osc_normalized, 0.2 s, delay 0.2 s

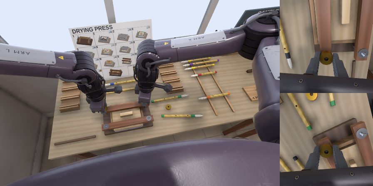R 414 -100 876, 0 0 -100, -93 36 1, 28. L 415 96 877, 0 0 -100, -99 15 0, 27. Base. Head -12 59. Camera 123 -14 1457, 50 -10 -86, -20 -98 0

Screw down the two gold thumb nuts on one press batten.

[-0.021, 0.023, 0.059, 0.003, 0.000, 0.545, 0.10, 0.034, 0.191, 0.011, 0.000, -0.001, 0.542, 0.10, 0.000, 0.000, 0.000, 0.000, 0.000]
